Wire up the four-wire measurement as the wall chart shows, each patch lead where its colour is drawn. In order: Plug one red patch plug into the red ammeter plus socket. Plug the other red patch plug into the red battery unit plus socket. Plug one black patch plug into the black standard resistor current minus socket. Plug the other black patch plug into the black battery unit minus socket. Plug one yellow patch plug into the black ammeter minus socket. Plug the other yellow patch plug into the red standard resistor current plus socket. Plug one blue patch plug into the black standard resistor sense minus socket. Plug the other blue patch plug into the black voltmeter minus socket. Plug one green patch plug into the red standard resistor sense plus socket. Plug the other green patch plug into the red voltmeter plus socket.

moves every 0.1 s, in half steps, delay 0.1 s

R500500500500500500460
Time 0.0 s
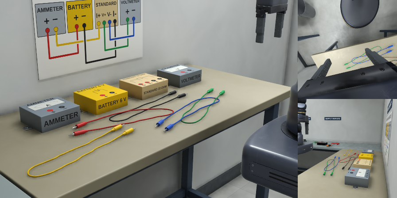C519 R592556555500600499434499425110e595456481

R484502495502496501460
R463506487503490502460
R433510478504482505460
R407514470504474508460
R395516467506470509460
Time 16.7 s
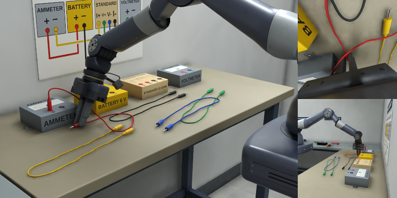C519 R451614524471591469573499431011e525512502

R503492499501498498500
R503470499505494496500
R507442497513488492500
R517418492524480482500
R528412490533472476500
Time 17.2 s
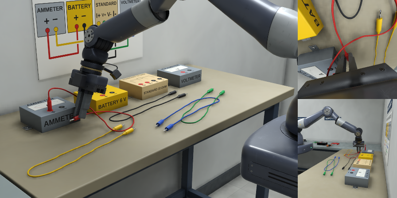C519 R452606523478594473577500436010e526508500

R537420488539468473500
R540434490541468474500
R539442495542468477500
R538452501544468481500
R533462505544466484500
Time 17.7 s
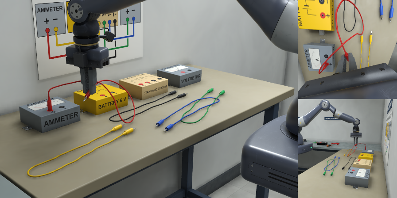C519 R461587521503600507592500462010e528491486

R529468510545466486500
R528474516545466489500
R526480519548466493500
R522486522545466496500
R520488525546466499500
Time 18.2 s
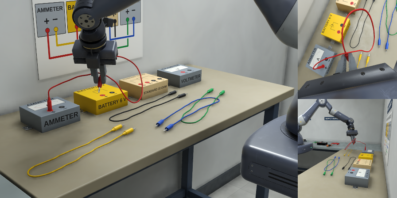C519 R468580525503586550600500494010e532481475

R517490528544466503500
R514492533544464505500
R508494539542464509500
R499498542538466511500
R486504546534468510500
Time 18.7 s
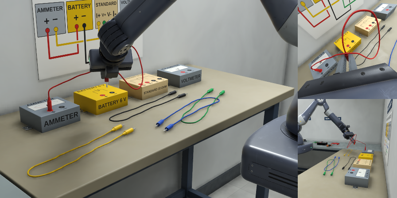C519 R471579534478560577596500527010e535477472

R476508547525472509500
R475510541519478508500
R481506528513486506500
R491500513505492503500
hold
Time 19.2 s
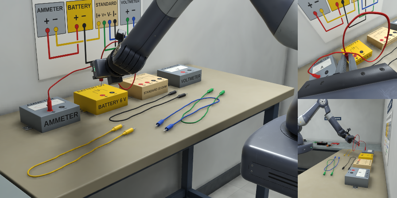C519 R466581544459543580589500546010e532484479

hold
hold
hold
R502498523
R501500546502502501500
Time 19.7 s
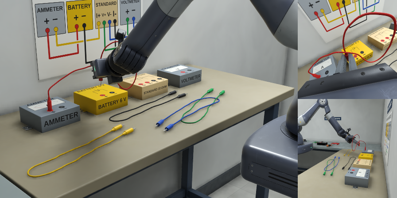C519 R466581544458543580588500547010e532484480

R498506561
R497514563
R499526545
R501536524
R503536509
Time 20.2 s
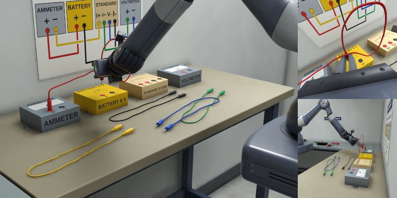C519 R465586558458543580589500546010e531489488

R503530502
R503522499
R501516498
R501512498
R503508499
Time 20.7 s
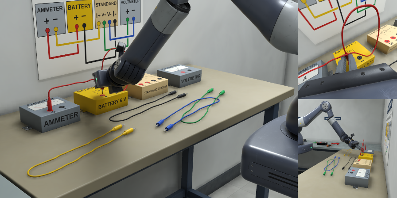C519 R465593559458543580589500546010e528495491

R503508499
R503508499
R502506501
R502502501
hold
hold
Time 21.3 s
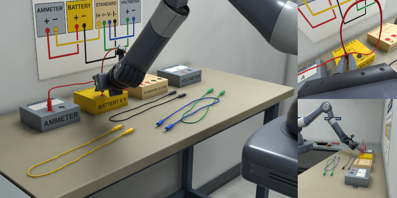C519 R465595559458542580589500546010e527497491

R502510501
R502518501
R502522501
R502522501
R502528501
R502528501
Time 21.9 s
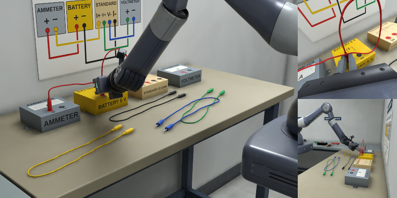C519 R465597559458541581589500546010e525499492

R502524501
R502522501
R502514501
R502504501
R503502502
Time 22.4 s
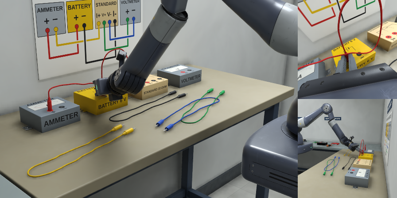C519 R465598559458540581589500546010e525500492

hold
hold
hold
hold
R503502499498500499512
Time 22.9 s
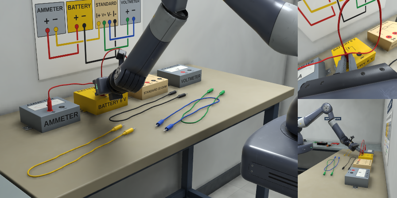C519 R465598559458542581589500546010e525499492

hold
hold
hold
hold
R508490488498504499500
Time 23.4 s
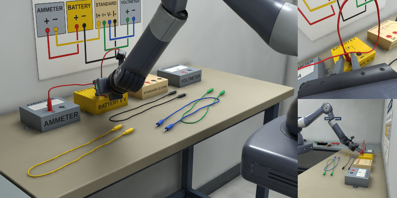C519 R465599559458543580589500546022e525499492

R518480469496508499500
R528468454486514496500
R532458447473518487500
R531454449465520484500
R526458457461520486500
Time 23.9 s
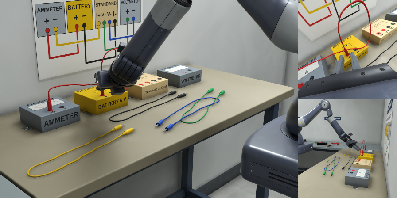C519 R470592550469553579593500537022e529489485

R525464466460520488500
R527468477459528492500
R532472488460542495500
R537480495461552498500
R539486502464558500500
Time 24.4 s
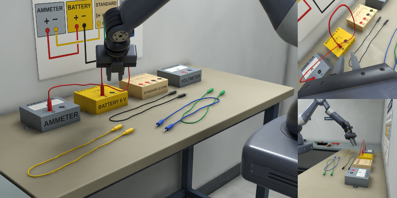C519 R477583542493581559599501511022e538478481

R543490511469564503500
R542494516471566507500
R544496520473570511500
R545496523478572512500
R546498525481576514500
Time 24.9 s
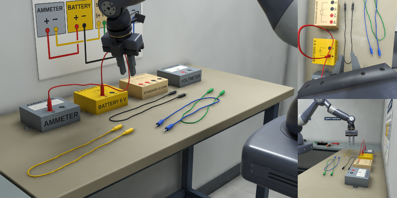C519 R488580545515595529588501452022e540480489

R543500529485578516500
R541500529489578517500
R541500529491578518500
R538500533493582517500
R537502534496582517500
